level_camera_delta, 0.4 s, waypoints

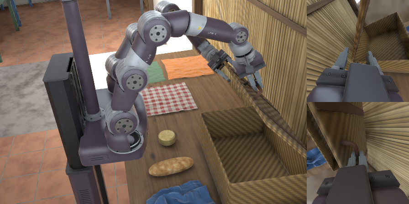R 325 597 987, 40 91 5, 91 -41 10, 12. L 301 690 1252, 49 26 -83, -71 67 -21, 56. Base. Camera 1011, -4 54 84, 100 8 0

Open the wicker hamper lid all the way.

R504505500500499500489 L528513468501500501493 B500500500
